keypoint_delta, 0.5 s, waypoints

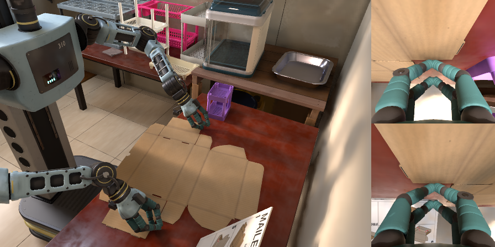R -75 716 435, 63 74 -23, 34 0 94, 0, tips 18 -2 129, 19 7 130, -19 4 129, -19 -5 130. L 98 716 919, 63 74 -23, 34 0 94, 0, tips 18 3 129, 19 -6 130, -19 -4 130, -19 5 130. Base. Camera 1352, 1 61 79, 100 -2 0

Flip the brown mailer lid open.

R499436502496509513507499534t500479502i500514500m500516500r500484499 L473450493506494498510489497t500509500i500496498m500495498r500505498 B500500500
